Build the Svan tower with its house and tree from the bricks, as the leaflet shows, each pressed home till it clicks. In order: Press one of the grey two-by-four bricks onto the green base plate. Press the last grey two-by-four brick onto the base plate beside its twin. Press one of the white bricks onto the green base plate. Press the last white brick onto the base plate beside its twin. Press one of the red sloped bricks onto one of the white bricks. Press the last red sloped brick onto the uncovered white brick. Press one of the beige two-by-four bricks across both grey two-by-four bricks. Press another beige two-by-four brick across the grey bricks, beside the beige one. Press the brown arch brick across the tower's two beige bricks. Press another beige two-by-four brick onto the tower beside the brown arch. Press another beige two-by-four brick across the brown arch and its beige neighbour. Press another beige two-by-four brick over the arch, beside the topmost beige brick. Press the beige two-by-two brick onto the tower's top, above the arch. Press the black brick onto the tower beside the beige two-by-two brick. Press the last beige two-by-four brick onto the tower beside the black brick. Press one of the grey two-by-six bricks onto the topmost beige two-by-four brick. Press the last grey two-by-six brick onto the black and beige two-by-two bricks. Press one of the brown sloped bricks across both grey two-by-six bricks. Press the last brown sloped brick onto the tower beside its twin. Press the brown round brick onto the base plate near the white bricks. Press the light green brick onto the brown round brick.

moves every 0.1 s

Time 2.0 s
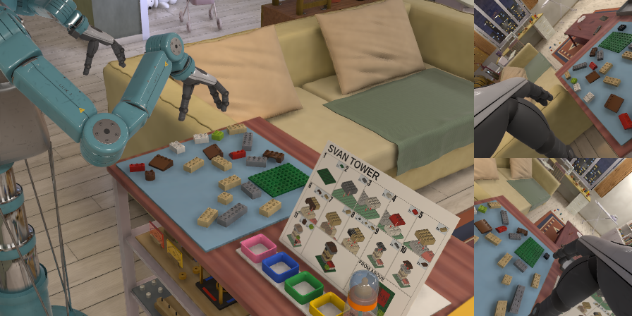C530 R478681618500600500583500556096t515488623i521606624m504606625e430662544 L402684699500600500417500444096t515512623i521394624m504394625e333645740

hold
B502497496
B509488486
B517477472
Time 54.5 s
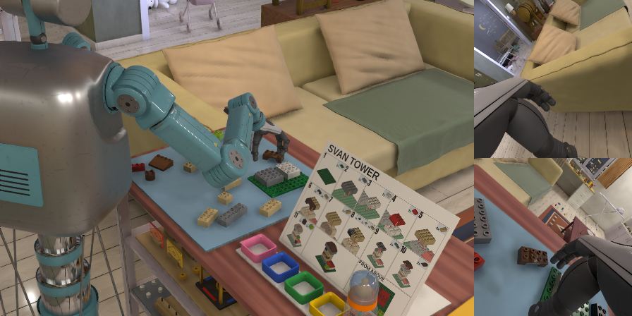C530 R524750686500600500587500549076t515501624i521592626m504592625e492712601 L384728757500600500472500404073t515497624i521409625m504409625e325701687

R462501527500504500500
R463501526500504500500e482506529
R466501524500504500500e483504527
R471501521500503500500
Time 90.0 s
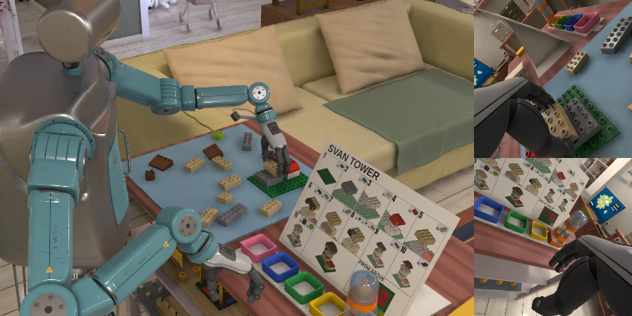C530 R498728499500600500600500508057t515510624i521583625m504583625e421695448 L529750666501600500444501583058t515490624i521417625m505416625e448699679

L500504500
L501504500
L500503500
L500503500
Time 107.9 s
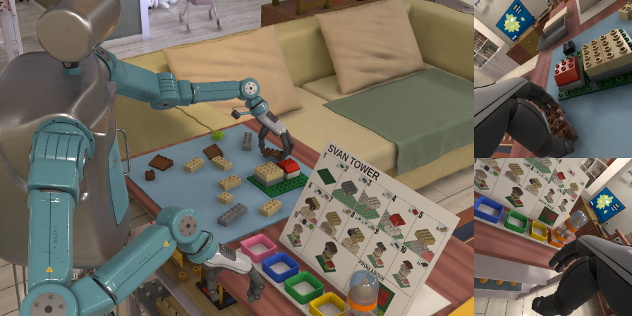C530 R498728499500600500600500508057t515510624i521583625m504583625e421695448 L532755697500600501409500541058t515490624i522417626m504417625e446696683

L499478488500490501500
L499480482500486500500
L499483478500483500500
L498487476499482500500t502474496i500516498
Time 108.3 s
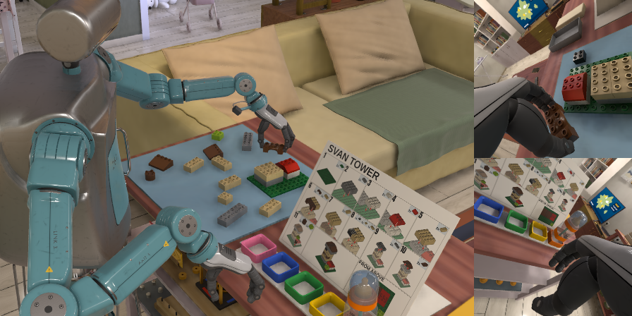C530 R498728499500600500600500508057t515510624i521583625m504583625e421695448 L531747691500600501403499523058t515490624i521417626m504417625e438699687

L498490477499482500500
L498494477499483500500
L498497476500483500500e496507496
L498498476500482500500
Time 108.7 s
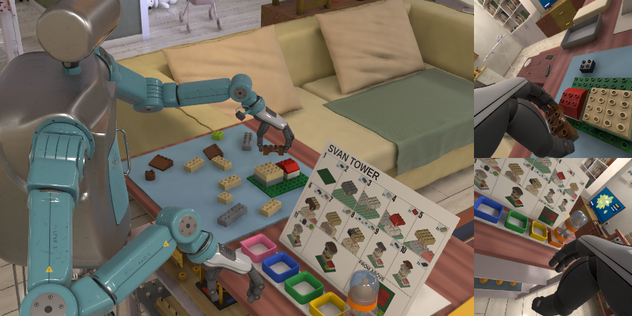C530 R498728499500600500600500508057t515510624i521583625m504583625e421695448 L530744681499600501400499498058t515490624i521417626m504417625e434702686

L499499477500482500500
L499499477499482500500
L498499477499482500500
L498498477500482500500
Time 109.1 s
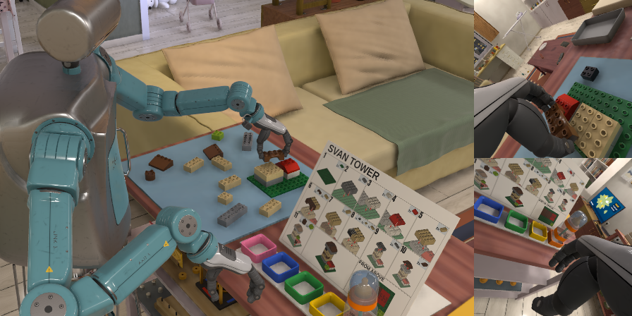C530 R498728499500600500600500508057t515510624i521583625m504583625e421695448 L529743671500600500404500472058t515490624i521417626m504417625e435707681

L498498478500483500500
L499498480500485500500
L499499483500487500500
L499501487500490500500
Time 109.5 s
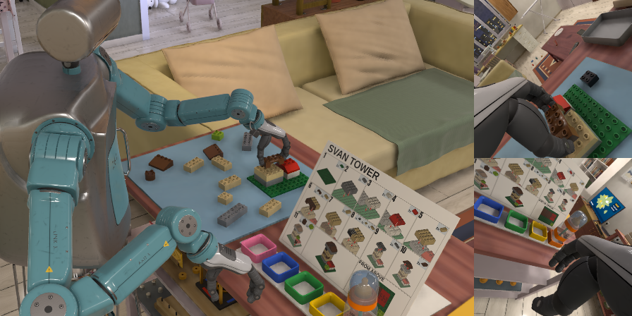C530 R498728499500600500600500508057t515510624i521583625m504583625e421695448 L528742663500600500413500451058t515490624i521417626m504417625e439711674

L499503491500493500500
L500503495500496500500
L500503498
hold
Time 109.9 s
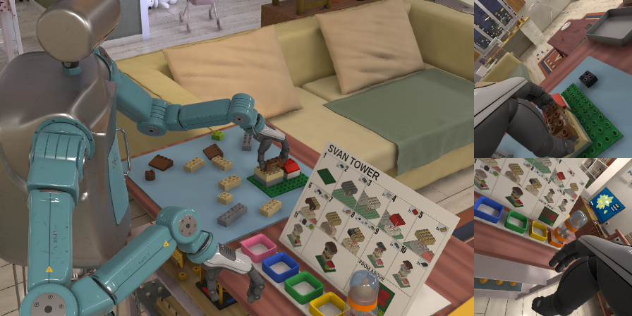C530 R498728499500600500600500508057t515510624i521583625m504583625e421695448 L528743660500600500416500445058t515490624i521417626m504417625e440712671

hold
hold
L501504500501500501500
L501508500
L501508500
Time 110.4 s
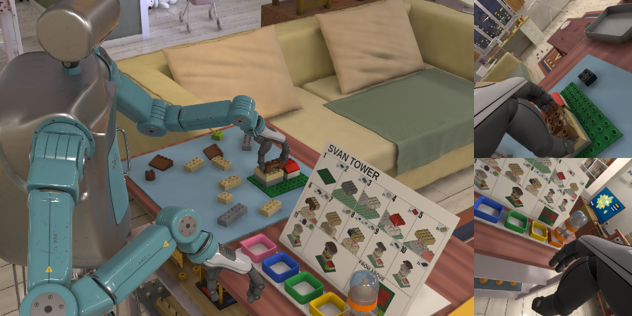C530 R498728499500600500600500508057t515510624i521583625m504583625e421695448 L528745660499600501416500445058t515490624i521417626m504417625e440712670

L500505500501500500500
L500503500
L500503500
hold
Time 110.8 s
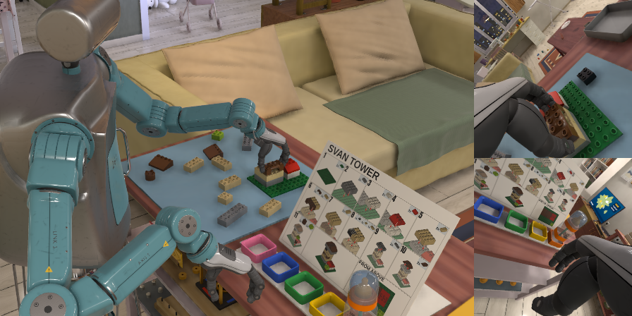C530 R498728499500600500600500508057t515510624i521583625m504583625e421695448 L528746660499600502416500445058t515490624i521417626m504417625e440713670

hold
L499507500
L499512500
L499514500
L499514500
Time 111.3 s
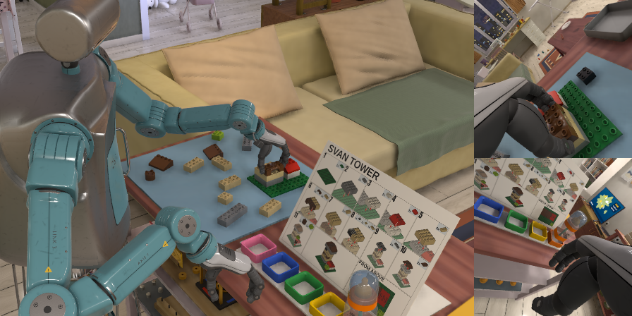C530 R498728499500600500600500508057t515510624i521583625m504583625e421695448 L528747660500600502416501445058t515490624i521418625m504417625e440713670

L499515500
L499514500
L499510500
L498507500
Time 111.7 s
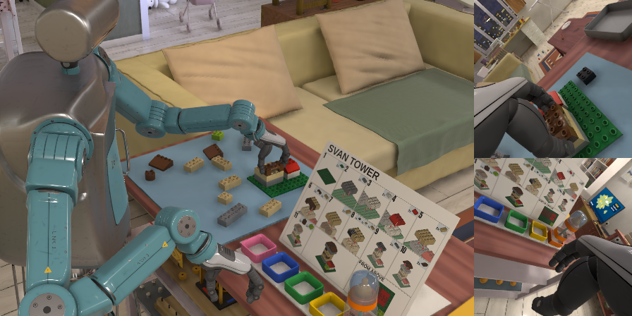C530 R498728499500600500600500508057t515510624i521583625m504583625e421695448 L528747660500600502417501445058t515491624i521418625m504418625e440713670

L499506500
hold
hold
L499505500t501486499i500507499m500504499
L499504500t500501500i500501500m500501500
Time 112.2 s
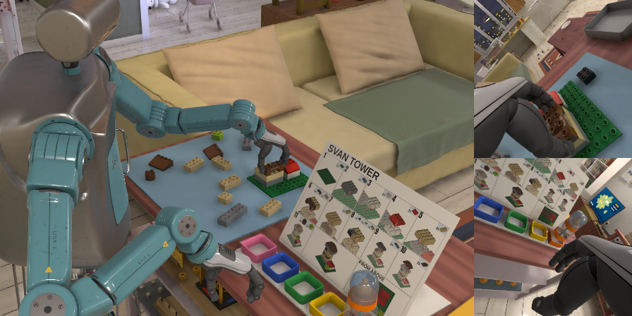C530 R498728499500600500600500508057t515510624i521583625m504583625e421695448 L528747660499600502416500445059t515491624i521418625m504417625e440713670

Li500499500m500499500
L499503500t500502500i500499500m500499500
L499502500t500501500i500498500m500498500
L499500500t500502500i500498500m500497500
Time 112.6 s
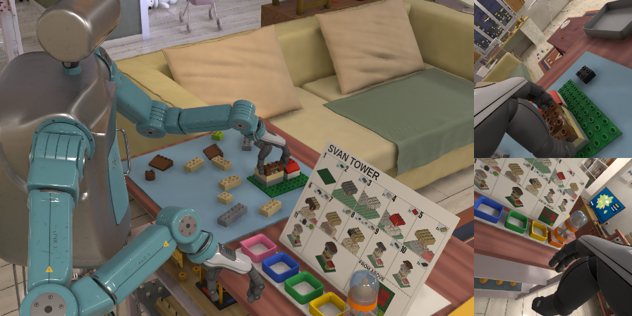C530 R498728499500600500600500508057t515510624i521583625m504583625e421695448 L528748660499600502416500445063t515494624i521415625m504415625e440713670

L499498500t500507500i500491500m500491500
L500495500t500511500i500487500m500487500
L500489500t500512500i500487500m500487500
L500484497t500507500
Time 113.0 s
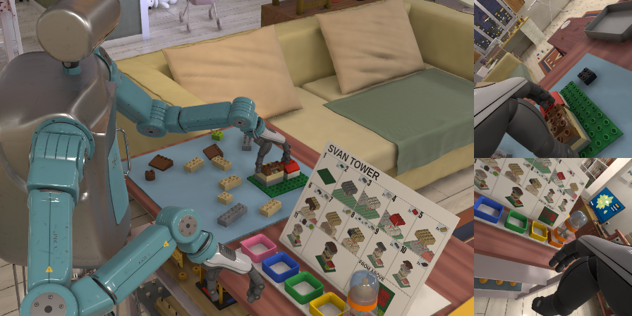C530 R498728499500600500600500508057t515510624i521583625m504583625e421695448 L528745660499600502416500445089t515506624i522401625m504401625e440713670

L500484486499497499500
L499488473499493499500
L499497461500490500500e514506477
L498506456500489500500
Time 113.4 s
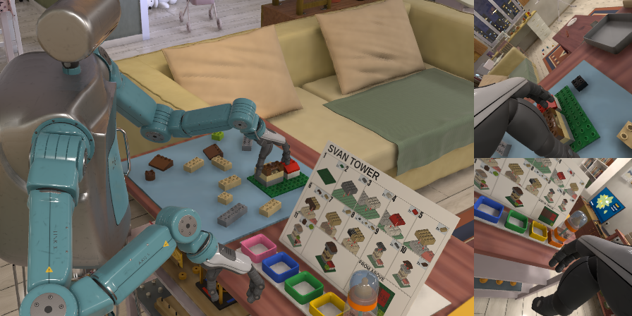C530 R498728499500600500600500508057t515510624i521583625m504583625e421695448 L527741648500600501423500436092t515507624i522400625m504400625e444714664

L498513456500489500500
L498517458500490500500
L499517462500491500500
L499515467500492500500
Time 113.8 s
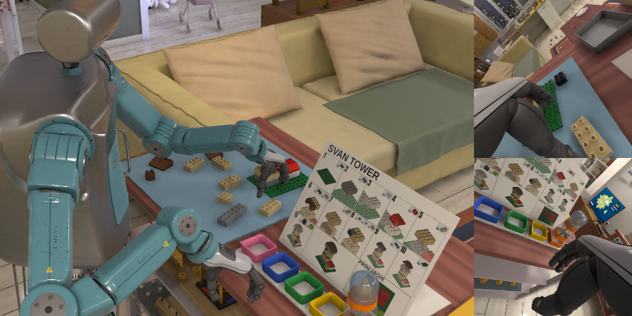C530 R498728499500600500600500508057t515510624i521583625m504583625e421695448 L526748631500600501433500426092t515507624i522400625m504400625e448717650

L499512475499494500500
L499508482499496500500
L499505491500497500500
hold
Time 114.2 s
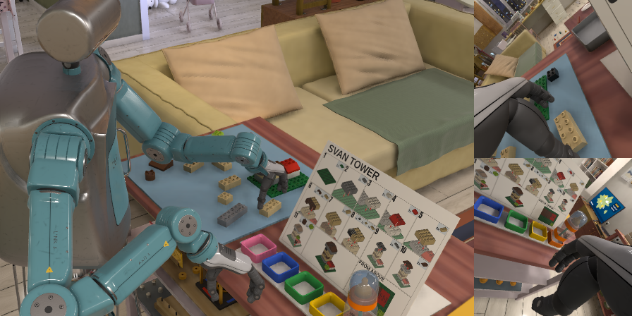C530 R498728499500600500600500508057t515510624i521583625m504583625e421695448 L526751624500600500437500422092t515507624i522400625m504400625e449718643

hold
hold
L498508500499502500500t500494500i500506500m500506500
L497517500t500488500i500512500m500512500
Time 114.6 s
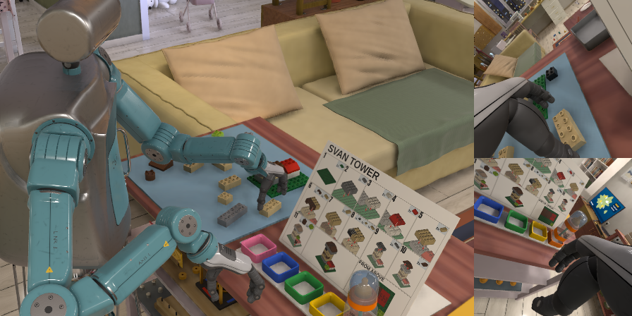C530 R498728499500600500600500508057t515510624i521583625m504583625e421695448 L525753624500600500436500423085t515503624i521404625m504403625e448718643

L498519500t500488500i500512500m500512500
L500515500500501499500t500489500i500512500m500512500
L500509500t500489500i500511500m500512500
Li500505500m500502500
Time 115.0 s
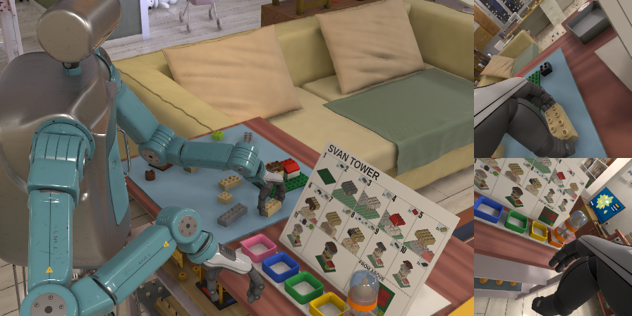C530 R498728499500600500600500508057t515510624i521583625m504583625e421695448 L525758625501600500435500424060t515492624i522417625m504417625e446720643

L500501500t501481498i499510499m500503499
Lt502469495i499517498m500507499
Lt502468494i499520497m501509498
Lt502467493i499523496m501512498
hold
Lt502469494i500522497
Lt502471494i500520497
Lt502473496i500518498m500510499
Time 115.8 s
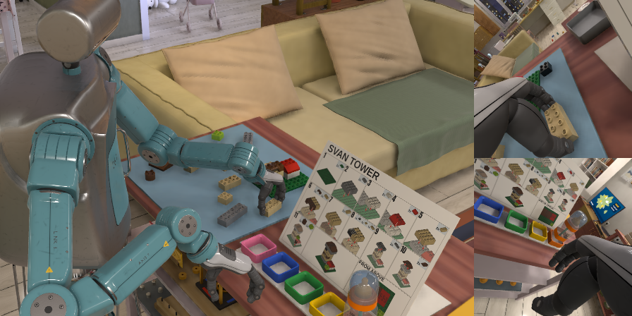C530 R498728499500600500600500508057t515510624i521583625m504583625e421695448 L525758624501600500435500424058t515489624i522417625m504416625e446720643

Lt502474496i499517498m500509499
Lt502476496
L500499500t502478497i499515499m500508499
L500492500e503497503
L500484502e504496506
L499477511500502500500t501477497i499516498
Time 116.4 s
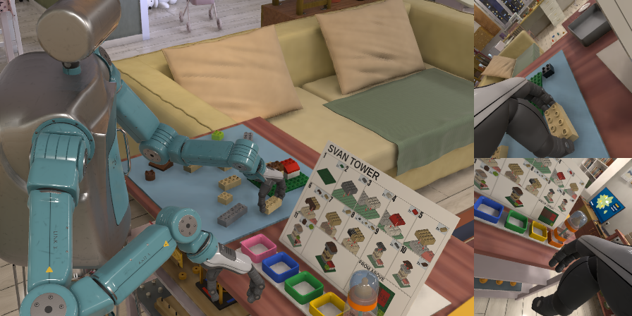C530 R498728499500600500600500508057t515510624i521583625m504583625e421695448 L525755625501600500435500424058t515490624i521417626m504416625e447719644

L498474521500504500500
L498473533499506500500t502475497i499517498m500509499
L497475540499507500500t502474496i500517498
L497478544500508500500t502473496
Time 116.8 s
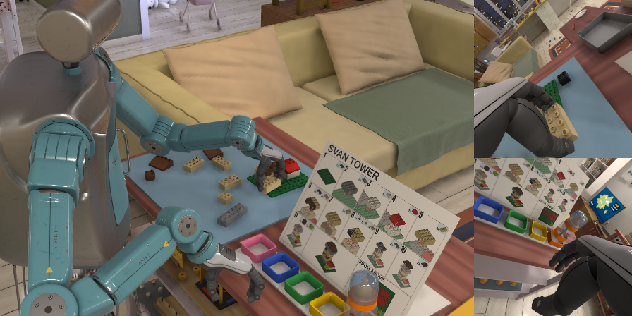C530 R498728499500600500600500508057t515510624i521583625m504583625e421695448 L524744637501600499430500429058t515490624i521417625m504417625e445717655

L497482545500508500500i500518498
L496489547500508500500e485490537
L496496548500509500500e482489536
L497500544500508500500e482490530
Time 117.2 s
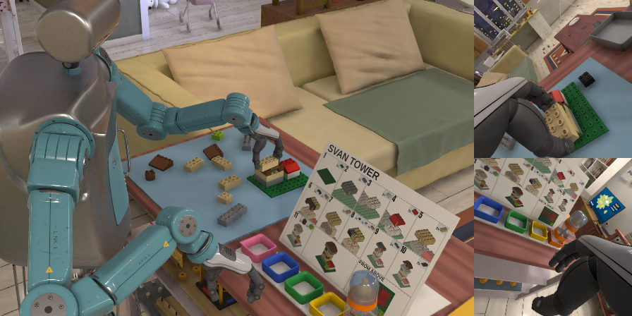C530 R498728499500600500600500508057t515510624i521583625m504583625e421695448 L523739657501600499421500439058t515490624i522417625m504417625e439713670

L497503537500506500500e484492523
L498507524500504500500
L499511514500503500500
L500509506
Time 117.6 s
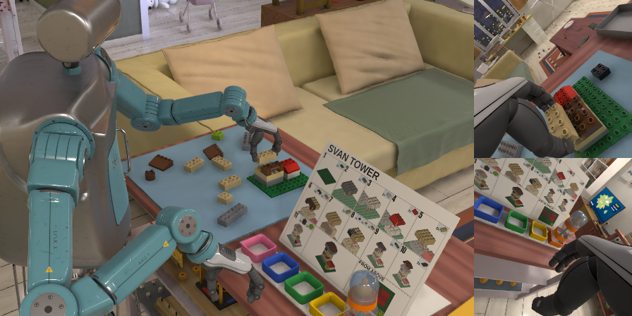C530 R498728499500600500600500508057t515510624i521583625m504583625e421695448 L523742668500600498417499444058t515490624i522417625m504417625e434711677

L500505502
hold
hold
hold
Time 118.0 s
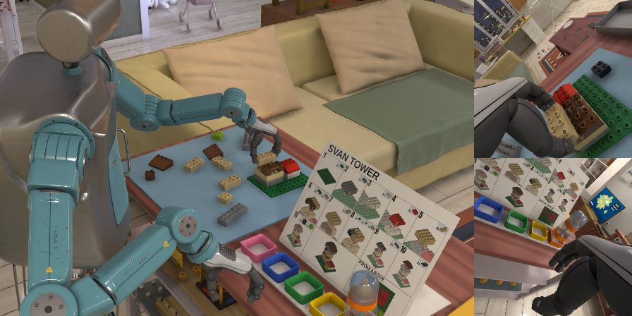C530 R498728499500600500600500508057t515510624i521583625m504583625e421695448 L523743669500600498417500444058t515490624i522417625m504417625e433711677

L502504497501500500500
L504507494
L503507494501500500500
L501505497
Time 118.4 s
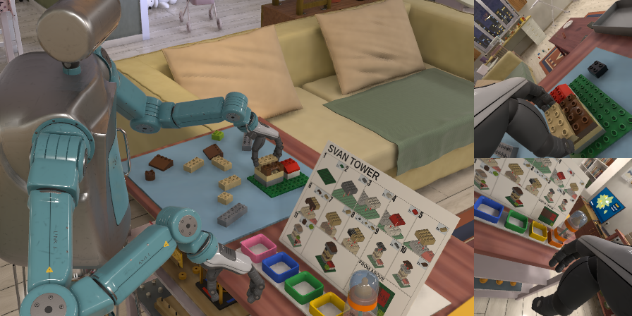C530 R498728499500600500600500508057t515510624i521583625m504583625e421695448 L524745667500600500417500444058t515490624i522417625m504417625e434712675

L500504499
L500504500
L500504500
hold
hold
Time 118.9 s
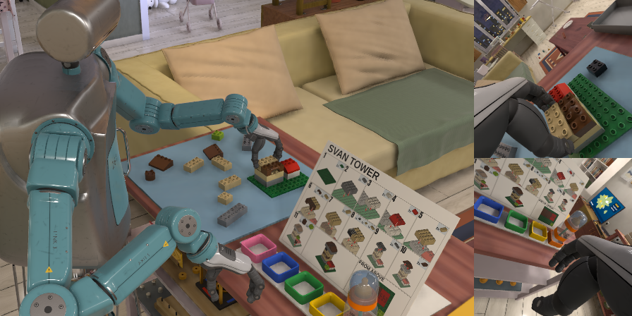C530 R498728499500600500600500508057t515510624i521583625m504583625e421695448 L524746667501600500417501444058t515490624i522417625m504417625e434713675

L500509500
L500514500
L499517500
L499518500
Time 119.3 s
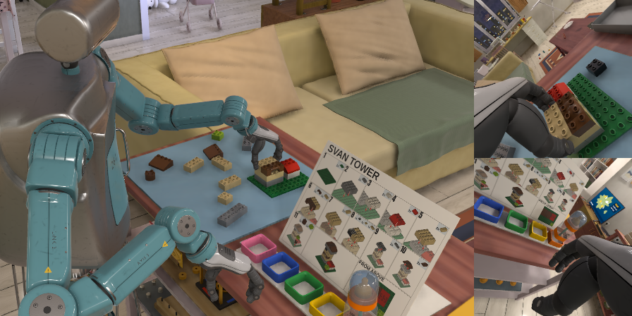C530 R498728499500600500600500508057t515510624i521583625m504583625e421695448 L524748667502600500417501444058t515490624i521418625m504417625e434713674

L499518500
L499517500
L499512500
L499508500
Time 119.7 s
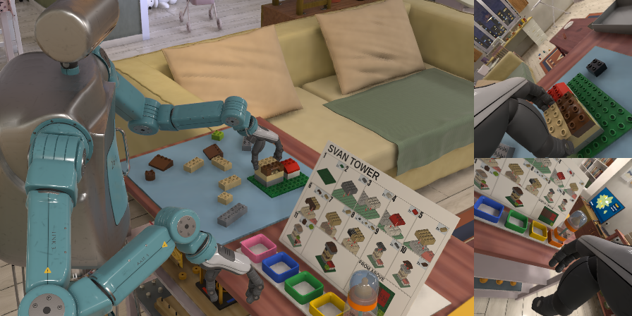C530 R498728499500600500600500508057t515510624i521583625m504583625e421695448 L524748667502600500417501444058t514491624i521418625m504418625e434713674

L499507500
hold
hold
L499506500t501486499i500508499m500504499
L499504500t500501500i500501500m500501500
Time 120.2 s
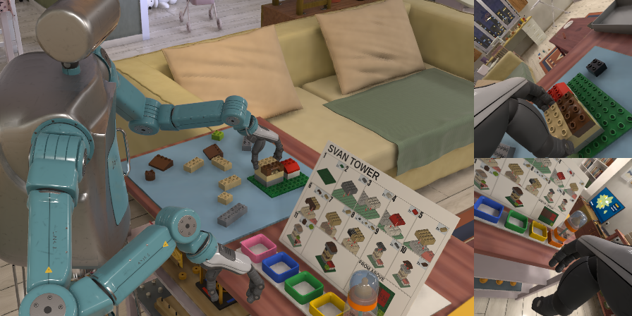C530 R498728499500600500600500508057t515510624i521583625m504583625e421695448 L524747667501600500417501444059t515491624i521418625m504417625e434713674

L499503500i500499500m500499500
Lt500502500i500499500m500499500
L499502500t500502500i500498500m500498500
L500500500t500502500i500498500m500497500
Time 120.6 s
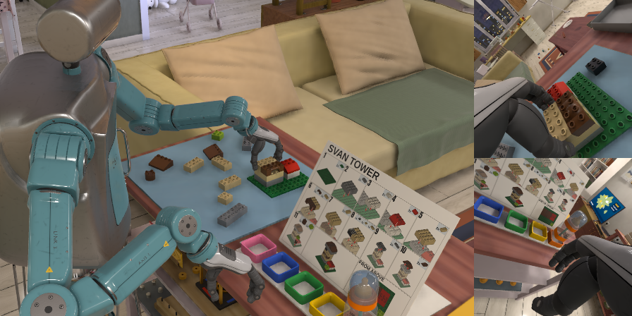C530 R498728499500600500600500508057t515510624i521583625m504583625e421695448 L524748667501600500417500444064t514494624i522415625m504415625e434713674

L500498500t500505500i500493500m500493500
L500495500m500494500
L500489501t501503500i500496500m500497500
L497483502
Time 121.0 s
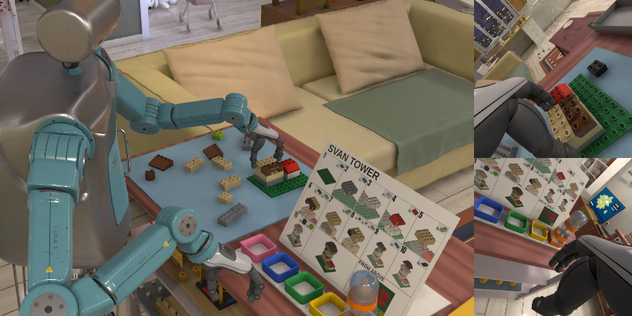C530 R498728499500600500600500508057t515510624i521583625m504583625e421695448 L524745667501600500417500444074t515498624i522409625m504409625e434713675

L486484507500499500500
L474490514500497500500
L465501520500495500500
L460510522500495500500e460496519
